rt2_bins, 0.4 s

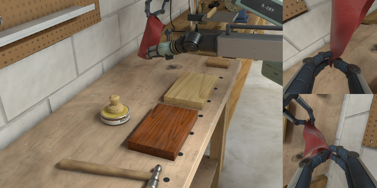R 500 -617 307, 49 -22 -85, 75 -40 53, 0, tips 0 -7 145, 12 6 146, -12 3 146. L 541 -528 155, 38 -82 -42, -90 -22 -39, 0, tips 0 7 146, 12 -2 147, -12 -4 147. Camera 969 613 615, -28 -84 -47, -94 34 -5

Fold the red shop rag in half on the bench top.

0 128 113 113 124 104 176 255 128 128 128 128 128 128 128 128 128 138 136 136 169 101 117 255 128 128 128 128 128 128 128 128 128
